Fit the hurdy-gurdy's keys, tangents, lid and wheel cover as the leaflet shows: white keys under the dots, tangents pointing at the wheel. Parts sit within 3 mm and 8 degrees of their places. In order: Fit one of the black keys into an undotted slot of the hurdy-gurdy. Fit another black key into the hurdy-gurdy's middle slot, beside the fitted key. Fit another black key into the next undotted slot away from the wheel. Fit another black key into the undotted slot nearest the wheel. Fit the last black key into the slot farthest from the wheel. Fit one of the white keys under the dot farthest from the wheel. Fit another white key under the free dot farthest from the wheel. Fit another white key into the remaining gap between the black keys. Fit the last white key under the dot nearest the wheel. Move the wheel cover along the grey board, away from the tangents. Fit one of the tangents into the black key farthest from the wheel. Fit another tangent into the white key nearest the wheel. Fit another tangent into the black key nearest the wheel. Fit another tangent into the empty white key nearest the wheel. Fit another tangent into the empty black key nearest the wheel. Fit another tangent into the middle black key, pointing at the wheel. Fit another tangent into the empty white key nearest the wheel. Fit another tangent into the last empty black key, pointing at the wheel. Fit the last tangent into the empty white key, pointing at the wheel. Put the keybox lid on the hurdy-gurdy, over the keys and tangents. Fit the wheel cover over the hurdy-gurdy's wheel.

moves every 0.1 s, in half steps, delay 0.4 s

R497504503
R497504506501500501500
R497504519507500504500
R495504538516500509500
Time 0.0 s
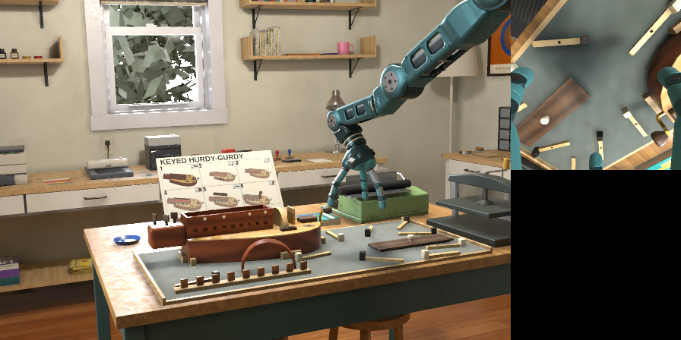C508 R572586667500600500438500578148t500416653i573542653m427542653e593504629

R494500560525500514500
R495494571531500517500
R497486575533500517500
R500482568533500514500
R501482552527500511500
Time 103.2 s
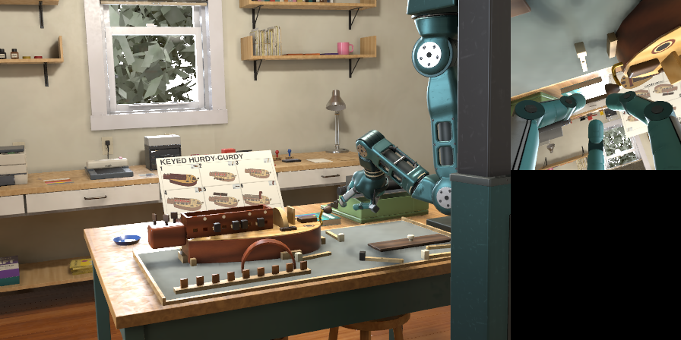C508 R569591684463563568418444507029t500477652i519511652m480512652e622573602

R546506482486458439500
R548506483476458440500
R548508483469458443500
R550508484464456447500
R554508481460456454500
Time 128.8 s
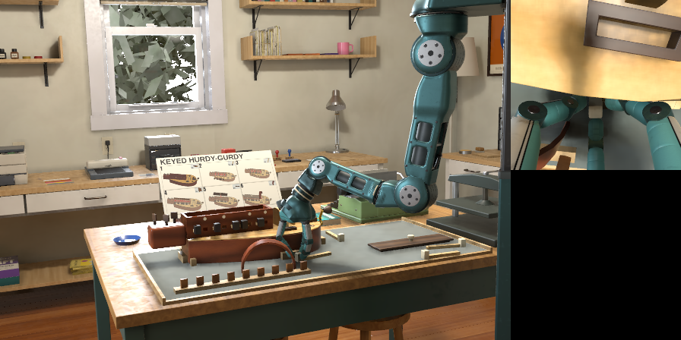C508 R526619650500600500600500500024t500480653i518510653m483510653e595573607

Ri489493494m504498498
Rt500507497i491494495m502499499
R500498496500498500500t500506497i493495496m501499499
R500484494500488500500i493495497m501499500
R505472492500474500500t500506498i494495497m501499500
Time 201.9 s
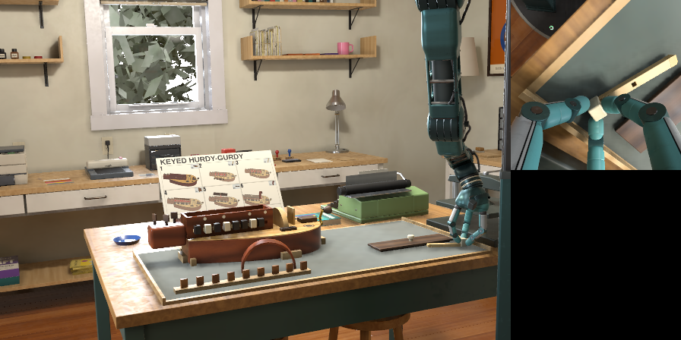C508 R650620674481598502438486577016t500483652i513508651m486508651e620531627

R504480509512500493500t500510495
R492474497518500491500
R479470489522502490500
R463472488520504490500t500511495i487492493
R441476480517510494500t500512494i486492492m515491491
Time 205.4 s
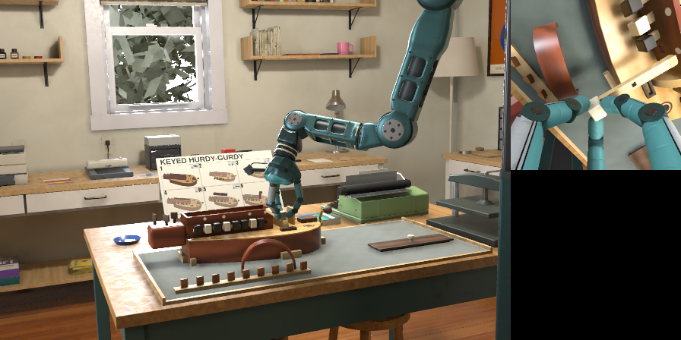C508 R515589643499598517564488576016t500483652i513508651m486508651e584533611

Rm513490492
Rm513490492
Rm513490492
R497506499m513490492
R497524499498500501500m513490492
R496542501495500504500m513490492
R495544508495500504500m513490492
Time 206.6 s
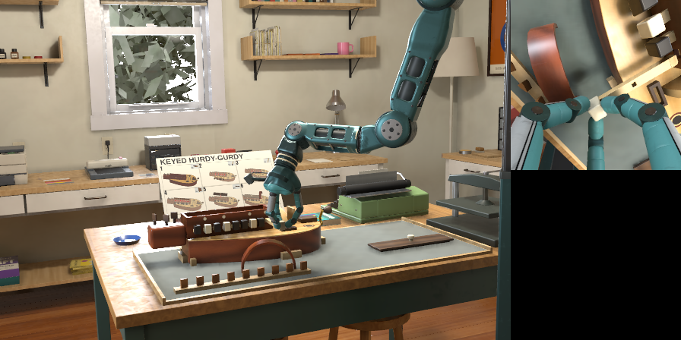C508 R514596644496599514564491576016t500483652i513508651m486508651e584533612

Rm513490492
Rm513490492
R499500498502500499500m513490492
R498500501m513490492
Rm513490492
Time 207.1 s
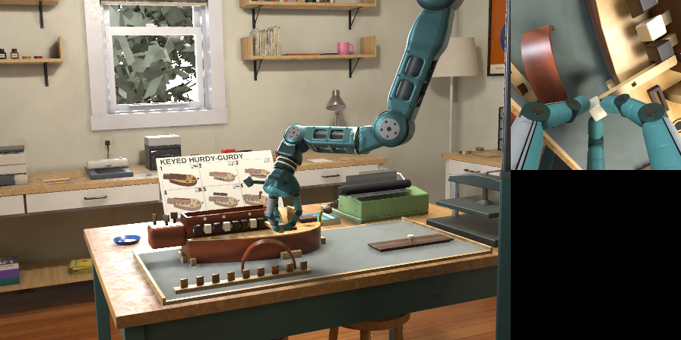C508 R514598645496599514564492576016t500483652i513508651m486508651e583532613

R497502503m513490492
R498502505m512490492
R496502506m512490492
R496502506m512490492
Rm513490492
Rm513490492
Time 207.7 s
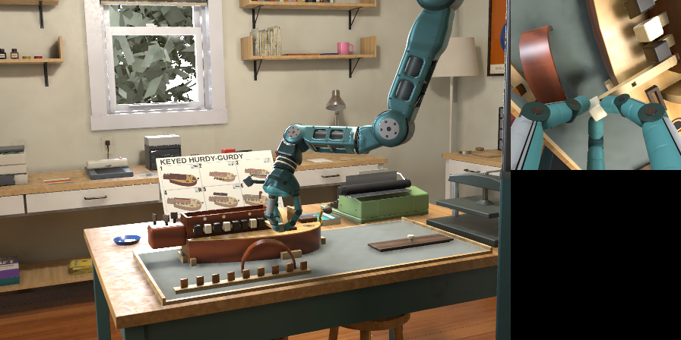C508 R514598646496599514564492576016t500483652i513508651m486508651e582532613

Rm513490492
Rm513490492
R497502499m513490492
R495504510503498501500m512490492
R493506522m512490492
R489504532503498501500m512490492
R485502540m512490492
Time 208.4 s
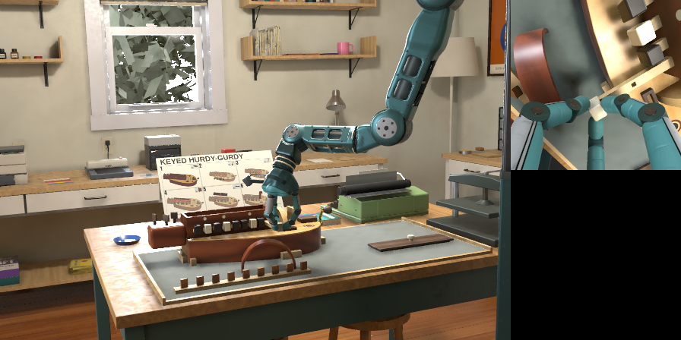C508 R513598647496599514564492576016t500483652i514508652m486508651e581532614

R483502541m513490492
R484502536m513490492
R487500528m513490492
R492500518m513490492
Rm513490492
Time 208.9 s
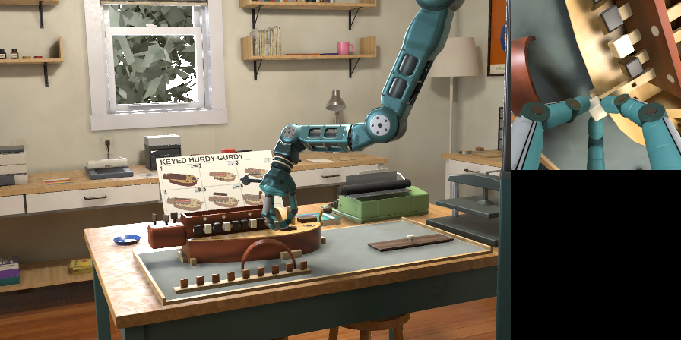C508 R511598654495599516563491577016t500483652i513508652m486508651e578530618

R499502498m512490492
Rm512490492
Rm512490492
Rt500509496i491495496m509492495
Rt500503499i497498499m503497499
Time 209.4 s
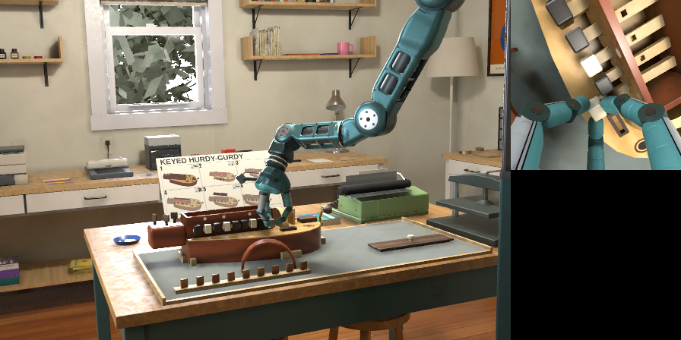C508 R508598661495599516563491577016t500483652i513508651m486508651e573526623

R499500498t500499500i501500500m499500500
R500488496504500500500t500499500
R502476493510500503500
R507482478520500507500i500500499
R512494463533500513500
R516506453544500515500i502501500m499500500
R516510451547500516500t500499500i502501501m499501501
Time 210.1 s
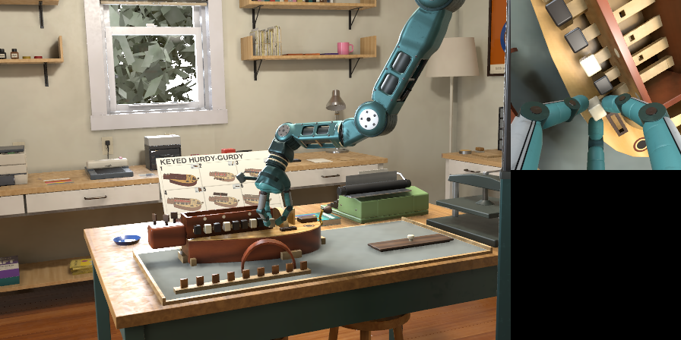C508 R508597662494598517563490577019t500481652i515509652m484509652e573527622

R513518461533500513500i502501501m498501501
R506524476518500508500
R498528501t500499500
R492526518502500499500i501501500
R488514526
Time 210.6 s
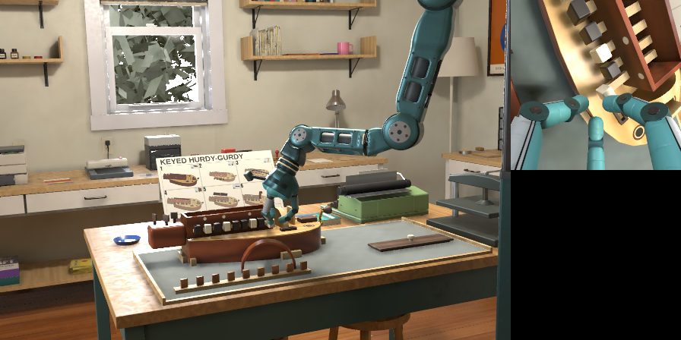C508 R511595654483587546565475572020t500481652i516509652m484509652e589535608

R491506521
R494502513
R496502506
R496502501
R497502499
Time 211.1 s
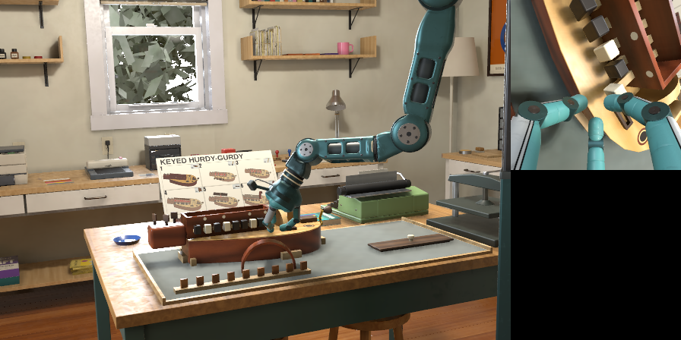C508 R510600655480583553566472570023t500480652i517510652m483510652e591535606

hold
hold
R499490492498502501500t500494500i505503500m494503500
R499478487495504504500t500488500i510506500m489506500
R498472479486512514500t500486500i512507500m488507500
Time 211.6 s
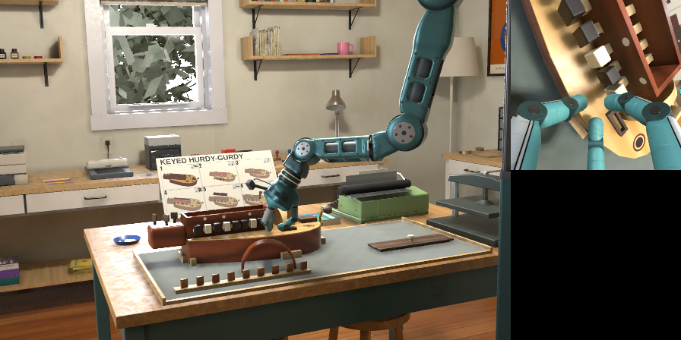C508 R510600658480583553566472570023t500480652i517510652m483510652e589534608

R495472470475520524500
R491478460463526531500
R489484455453530535500
R489490453450534536500
R489494455447536535500
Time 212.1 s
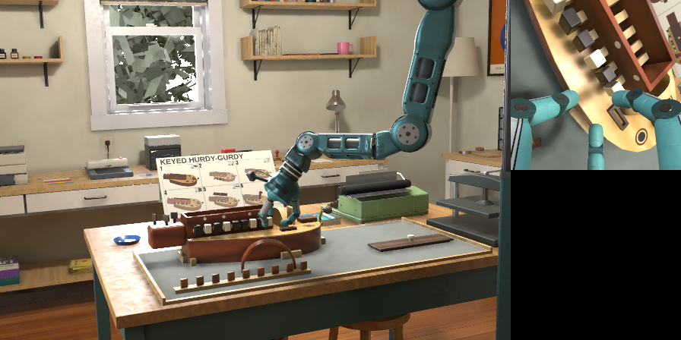C508 R509595655476585547572483567048t500467652i528516652m472516652e592535607

R489498453445536530500
R486500452445534525500
R486502452452528520500
R487502454463522516500
R490510463478512509500
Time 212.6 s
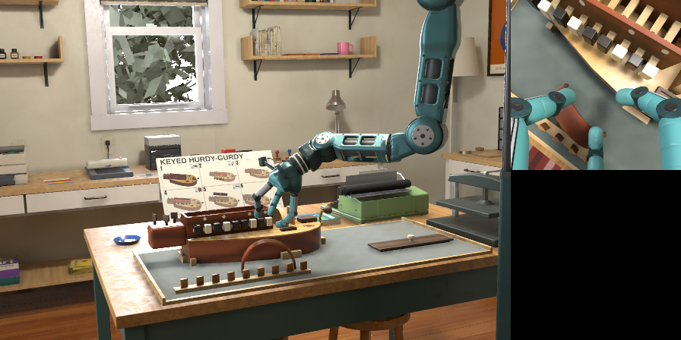C508 R506591643457589517586534539054t500464652i530518652m470517652e600536603

R492516473490504502500
R494512485
R497506493500500500500
R499504496500500500500
hold
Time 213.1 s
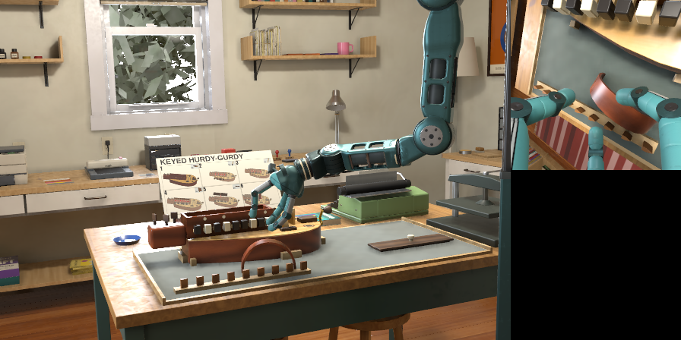C508 R503591632446584497584554506054t500465652i530518652m470517652e604536601

R497504497
R494520496
R494536496
R496542495
R497540497
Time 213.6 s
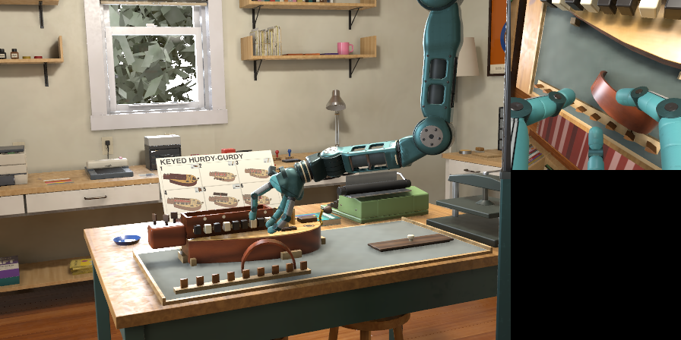C508 R503592632445584497584555506054t500465652i530518652m470517652e604536601

R497532497
R497522497
R499512496
R499506496
hold
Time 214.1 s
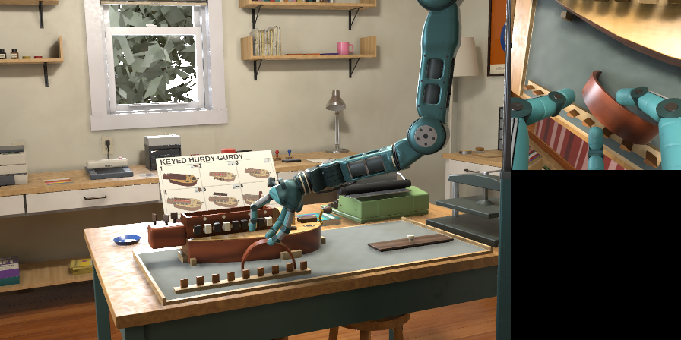C508 R503601632446584496584554506054t500465652i530518652m470517652e601536603

Rt500502500i498499500m502499500
Rt500504500i496498500m504498500
hold
Rt500504500i496498500m504498500
Rt500504500i496498500m504498500
Rt500504500m504498500
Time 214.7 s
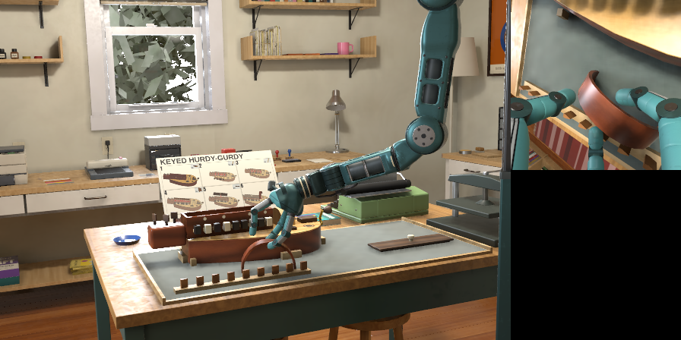C508 R503603632446584497584554506053t500465652i530517652m470517652e600536603

Rt500504500i501500500m500500501
Rt500504501m499500500
Rt500504501
Rt500505500
Rt500506500
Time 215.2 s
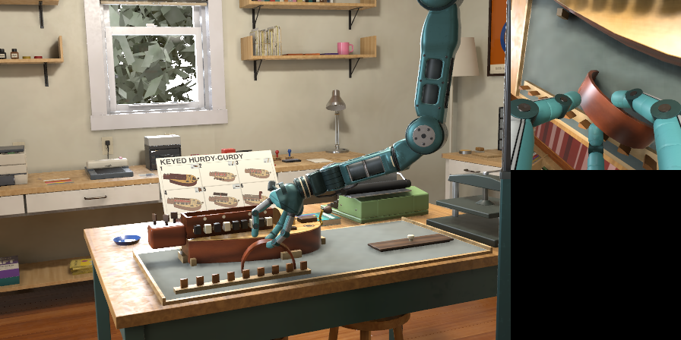C508 R503603632446584497584554506041t500472652i525515652m475514653e600536603

Rt500506500
Rt500505500
Rt500506500
Rt500505500
Rt500505500
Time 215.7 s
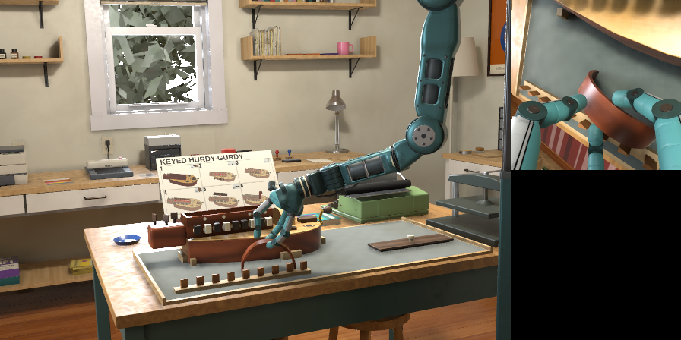C508 R503603632446584497584554506037t500480653i526515652m474515653e600536603

Rt500506500
Rt500506500
Rt500506500
Rt500502499i497498500m504498499
Rt500506496i491495497m510494496
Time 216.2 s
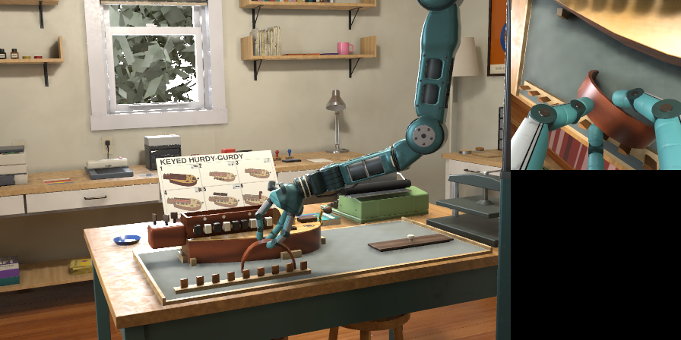C508 R503603632446584497584554506031t500488653i526515652m474515653e600536603

Ri491495497m510494497
Ri491495497m509495497
Ri489494496m510494496
Rt500502499i488493495m512493495
Rt500503499i487493495m513493495
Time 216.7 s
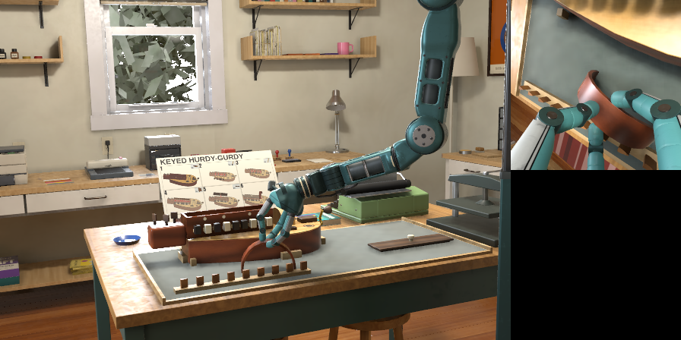C508 R503603632446584497584554506023t500497651i525514652m476514652e600536603

Rt500503498i486492494m514492494
Rt500504498i485492494m515492494
Ri484491493m516491493
R494504496t500504498i482491492m518491492
Ri482491492m518491492
Ri482491492m518491492
Ri482491492m518491491
Ri482491492m519491491
Ri482491492m519491491
R499496498i482491492m518492492
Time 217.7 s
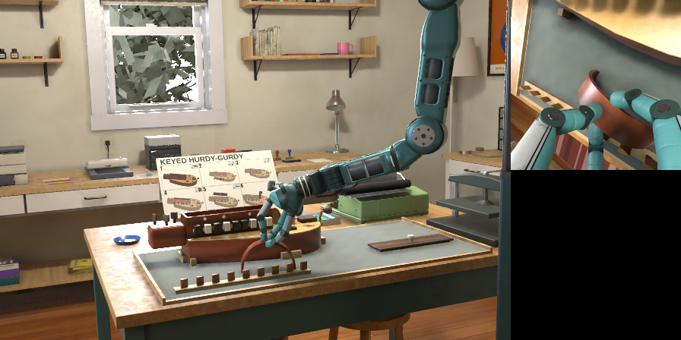C508 R503603631446584497584554506020t500500649i524514652m477513652e600536603

R506480500i481492492m518492492
R528474506499496498500t500502499i482492492m519492492
R560480516499492498500i482492492m519492492
R588488524499488498500i482493492m519493492
R610494531500484500500i482493492m519493492
R620498534500482500500t500501500i481493492m519493492
R622500535500482500500i481493492m519493491
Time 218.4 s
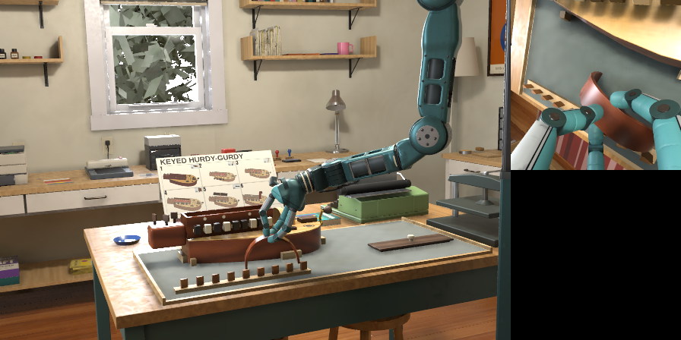C508 R506599633446584496584554507020t500501648i524514652m477513652e603536602

R613502532500484500500i481493492m519493491
R599506529500486500500i481493492m519494491
R575512523i481494492m519494491
R548516514501496497500t500500499i481494492m519494492
R524516506t500499500i481494492m520494492
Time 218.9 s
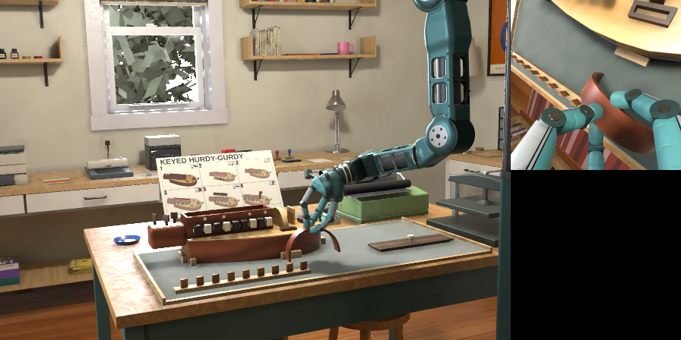C508 R535597642447584488582554518020t500500649i524514652m477513652e611536593

Ri481494492m520494491
Ri481494492m520494492
Ri480494492m520494491
Ri480494492m520494491
Ri480494492m520494491
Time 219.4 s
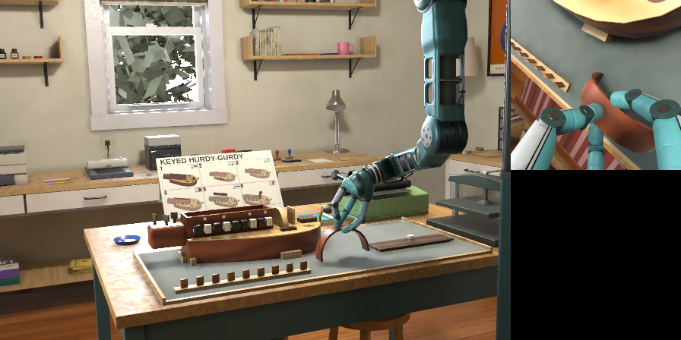C508 R554599647448584485580555524019t500500649i524514652m477513652e608536594

Ri480494492m520494491
Ri480494492m520494491
R496502500i480494492m520494491
Ri480494492m520495491
Ri480494492m520495491
Rt500499501i480494491m521495491
R499504496i480494491m521495491
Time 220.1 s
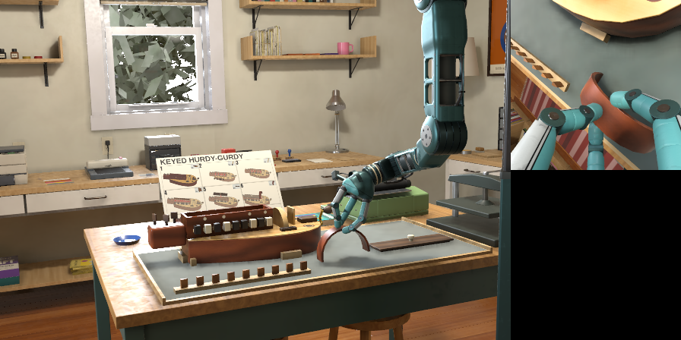C508 R554599647448584485581554524020t500500649i524514652m477513652e608536594

R503508497498500507500i480494492m521495491
R507512497497500514500i480494491m521495491
R508512499499500513500i480494491m521495491
R504512499499500509500i480494492m521495491
R499512498500500504500i480494492m521495491
R499510496i480494492m521495491
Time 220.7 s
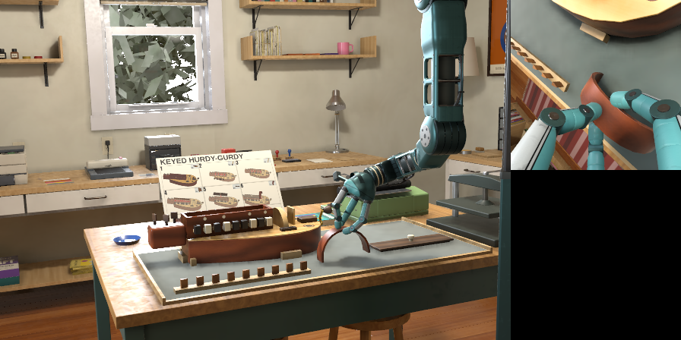C508 R555600648445582484579557523020t500499650i524514652m478513652e607536595

R499508496i480494491m521495491
Ri480495491m521495491
Ri479495491m521495491
Ri479495492m521495491
Ri479495492m521495491
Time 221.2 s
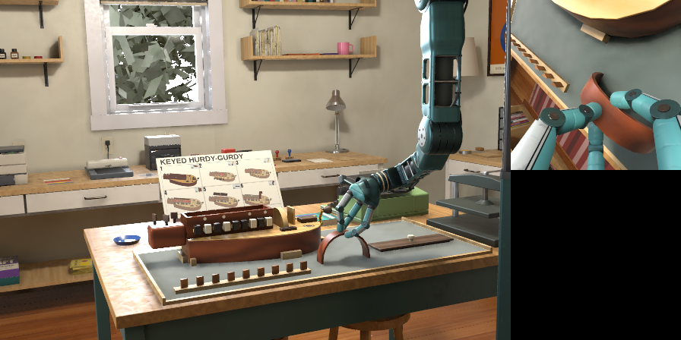C508 R556603648440578483575562523020t500499650i524514652m478513652e607536598

Ri479495492m520495491
Ri479495491m520495491
Ri479495491m520495491
Ri489497496m511497496
Ri500500501m501500500
Rt500499500i501500500m499500500
Rt500498500i501501500m499501500
Rt500497500i501501499m499501499
Rt500496500i502501499m498501499
Rt500485501i508504500m492505500
Rt500474502i512507501m488507501
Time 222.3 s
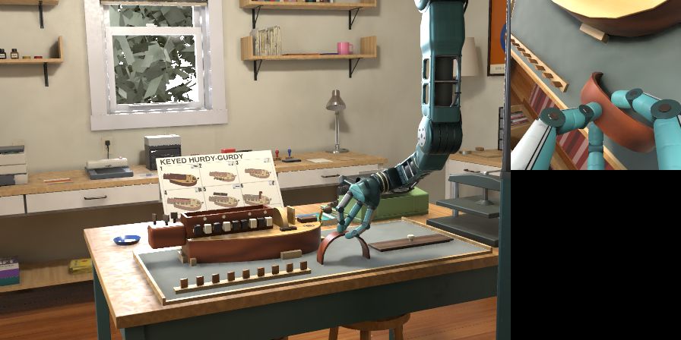C508 R556603648440578483575562523023t500498650i526515652m476514652e606536598

Rt500474502i511506501m489506501
Ri506503500m494503500
Ri501500500m499500500
Ri498499500m502499500
Rt500499500i497498500m503498500
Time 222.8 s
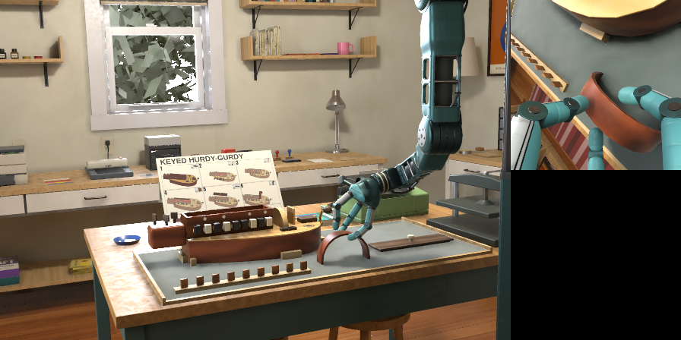C508 R556603648440578483575562523052t500476652i535520652m466519652e606536598

Ri496498500m504498500
Ri496498500m504498500
Ri496498500m504498500
Ri496498500
hold
R497492497
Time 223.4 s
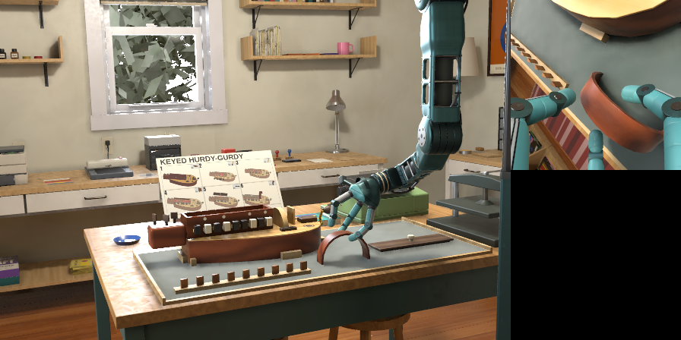C508 R556603648440578483575562523061t500465652i536521652m466520652e606536598

R497476497
R496466495
R496466495
R496476495
hold
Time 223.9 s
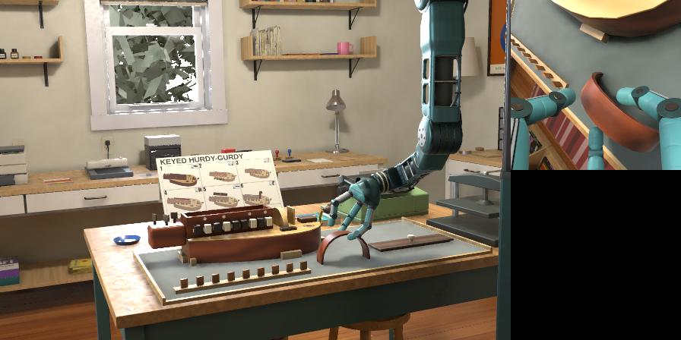C508 R556602648440578483575562523054t500465652i531518652m470518652e607536598

hold
hold
R497482503504500499500t500505500i495497500m504497500
R499462509509498496500t500511500i490494500m509495500
R500448523521498488500t500511500i490494500m510494500
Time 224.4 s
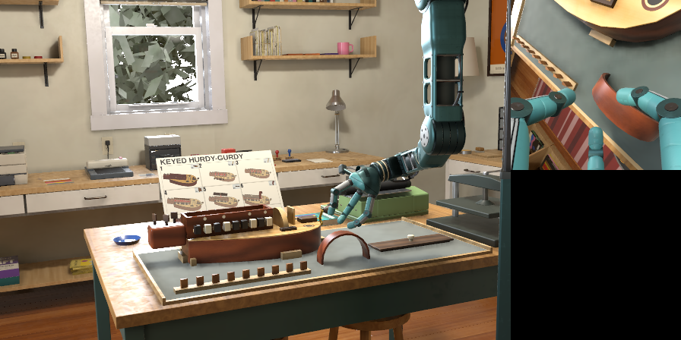C508 R556595648440579483575562523054t500465652i531518652m470518652e607536594

R502442540533496479500t500505500i496498500m504498500
R504440556546494470500t500504499i494497498m506497498
R507440568556494462500t500502500i498499500m502499500
R505440571559494458500t500501500i498499500m501499500
R505440569558492456500t500505498i493496497m507496497
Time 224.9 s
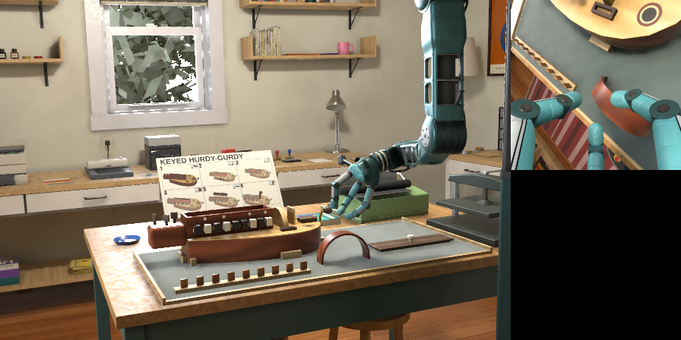C508 R557589650442581487576559527040t500473652i525514653m475514652e607536592

R507442568553494459500t500502500i498499500m502499500
R506446566547496461500t500503499i496498498m504498498
R506454560535496469500t500499502i502501502m498501502
R504460550524496478500t500501500i498499500m502499500
R504468539513500489500t500506498i492495497m508495497
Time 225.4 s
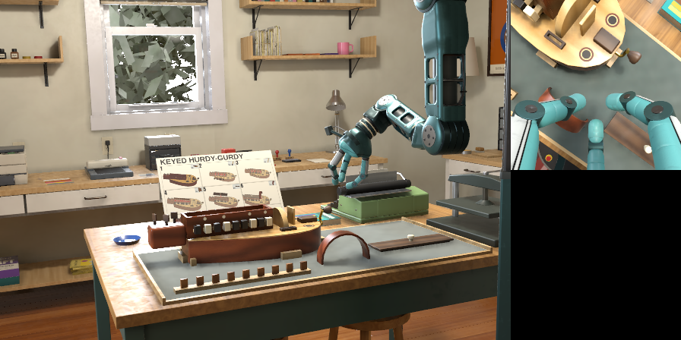C508 R560571671474591531586508550025t500479651i518510651m482511651e608536595

R502478529505500496500t500499500i501501501m499501501
R501490515
R498498501
Rt500499501
hold
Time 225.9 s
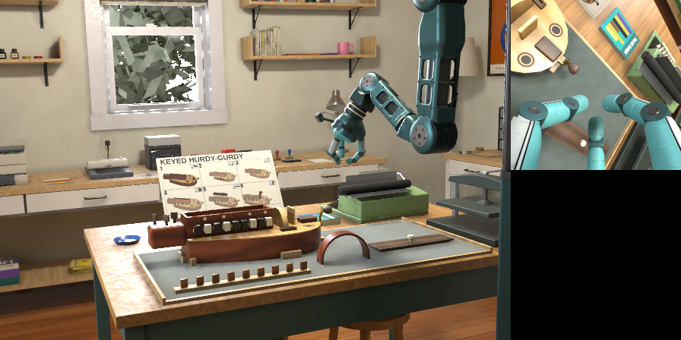C508 R563557687493583556582473550016t500482651i514508651m486508650e604536605

hold
hold
hold
R493506494
hold
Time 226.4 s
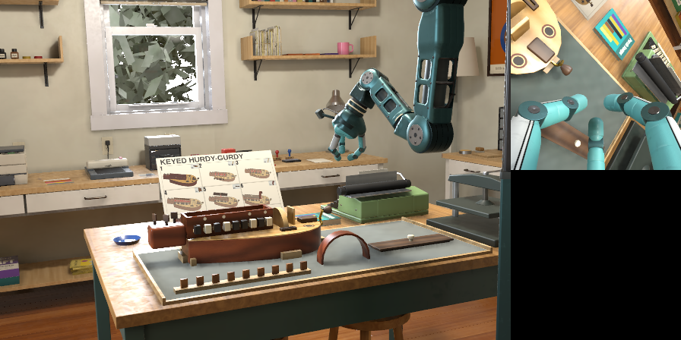C508 R564555690494582556582472550023t500480652i517510652m483510652e603536607

R496504495
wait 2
R495502498 B501501502
B501501509
B501501521
B501501533
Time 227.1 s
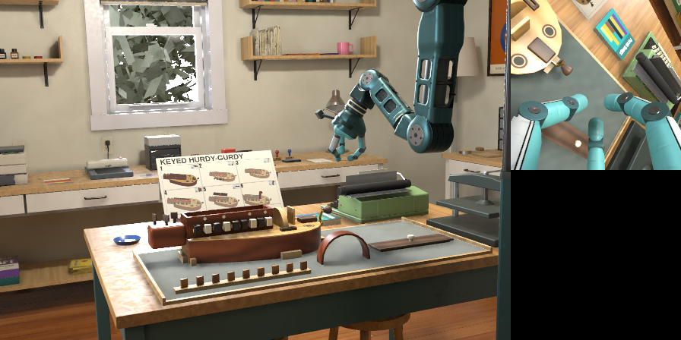C508 R564556689494582556582472550023t500480653i517510652m483510652e603536607

B500501544
R492504494 B499501553
B499501562
B499501569
B499502573
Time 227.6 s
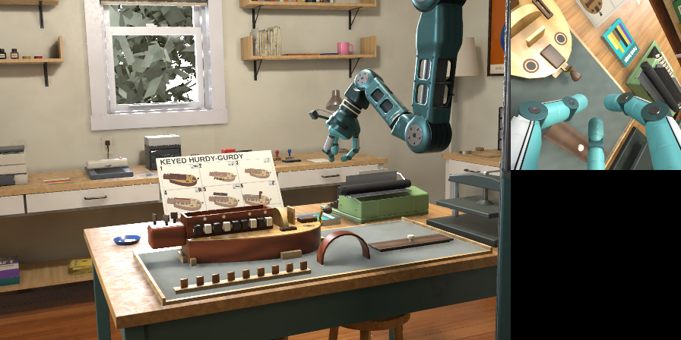C508 R557556686490582556578472556023t500480653i517510652m483510652e602536606

B499502577
R495504492 B499502579
B498502580
B500502579
B501502576
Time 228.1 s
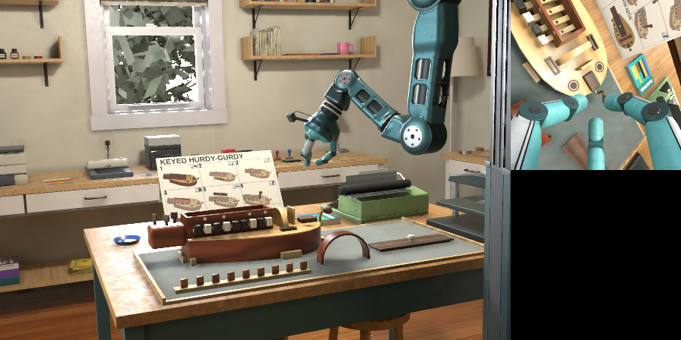C508 R536556666476582551563472573023t500480653i517510652m483510652e599536601

B501502570
R513502499500500500500 B499502566
B497502560
B496502555
B496502548
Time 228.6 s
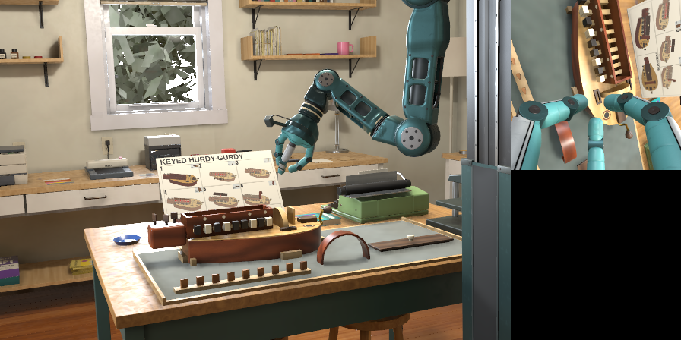C508 R518556639464583543540472587023t500480653i517510652m483510652e599536592

B498503539
B499503527
R488508492 B499503514
R509500500 B501503503
B508503500
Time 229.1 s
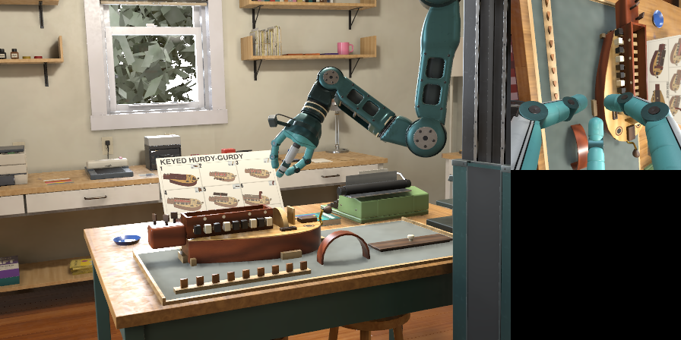C508 R515555618454582534521473594023t500480653i517510652m483510652e598536587

B518503498
B529502493
B540502487
B550501487
B557501488
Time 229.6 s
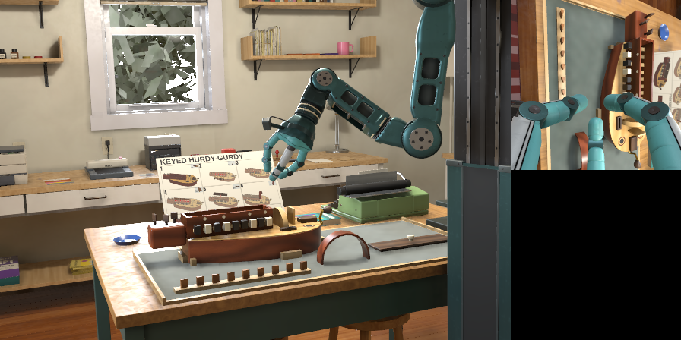C508 R510555609453582531515473595023t500480653i517510652m483510652e597536585

B562500490
B565500491
B567500492
B568499493
B566499492
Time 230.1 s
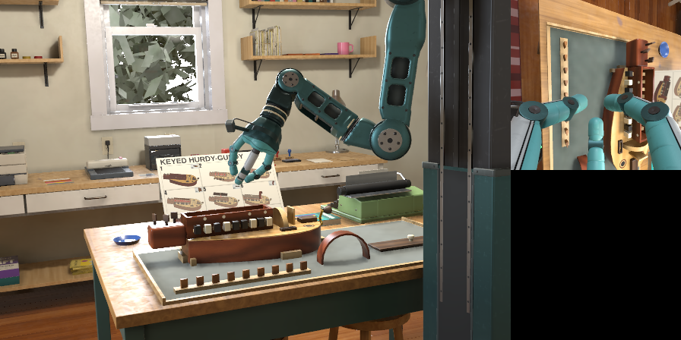C508 R486555598453582531515472595023t500480653i517510652m483510652e576536576

B562499494
B556499494
B550498494
B542498495
B532498498
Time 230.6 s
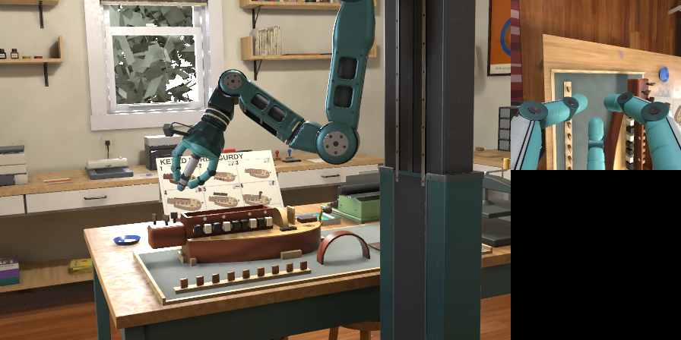C508 R457556585453582532515472595023t500480653i517510652m483510652e542536561

B521499500
B510499500
B503499496
B499499487
B499499473
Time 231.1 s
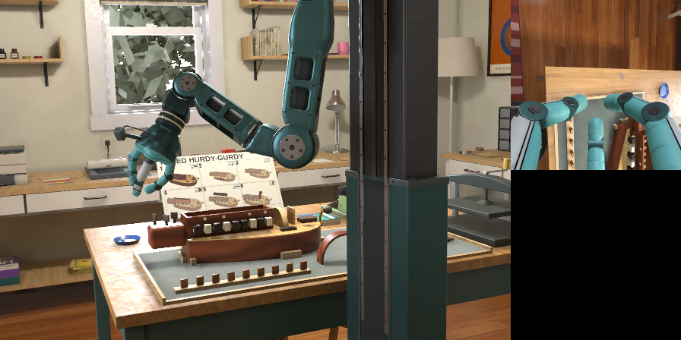C508 R434556575454582532516472595023t500480653i517510652m483510652e519536551

R497504505 B500499458
B501499445
R499504517498502499500 B500499436
R507502526 B500499430
B500499426
